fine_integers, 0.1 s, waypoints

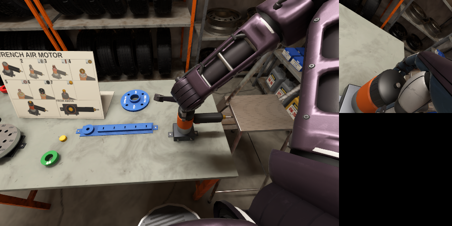R 423 -172 173, 0 1 -100, 82 -57 -1, 62, tips 13 2 105, 20 77 105, 5 77 106, -9 36 48, -18 35 43. Base. Camera 123 -22 582, 59 -17 -79, -28 -96 0
42312,-17187,17258,-27783,-14518,29,6238,1334,211,10471,1968,7733,10519,483,7684,10579,-865,3573,4758,-1817,3464,4322,0,0,0

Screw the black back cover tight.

42325,-17179,17261,-23254,-21005,-143,6314,1234,211,10471,1970,7693,10521,483,7706,10580,-865,3373,5358,-1817,3264,4822,-15,-43,-3
